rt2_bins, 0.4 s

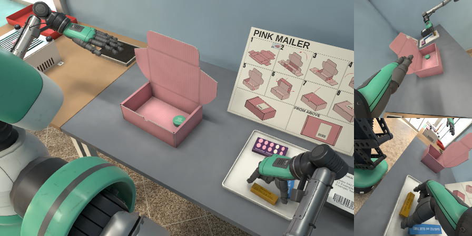R 440 -423 38, -2 0 -100, 12 99 -1, 63, tips 15 -7 124, 15 98 126, 6 44 74, -10 40 66, -22 39 60. L 532 257 181, 8 -23 -97, -33 91 -24, 29, tips 56 -104 74, 27 -143 97, 4 -154 102, -18 -145 97, -40 -124 85. Base. Camera -38 -479 783, 57 40 -72, 54 -84 -5

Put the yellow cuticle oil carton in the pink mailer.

0 128 130 115 128 128 128 87 128 128 128 128 128 128 128 128 128 128 128 128 128 128 128 128 128 128 128 128 128 178 128 128 128 128 128 128 128 128 128 128 128 128 128 128 128 128 128 128
